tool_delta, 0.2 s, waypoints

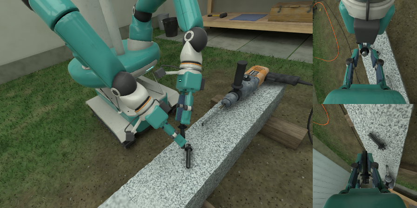R 13 383 302, 58 78 -25, -30 49 82, 13. L 31 330 341, -26 78 -57, -30 49 82, 34. Camera 762, -9 61 79, 99 15 0

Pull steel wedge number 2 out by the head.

R500500500500500500487 L500499500500500500475
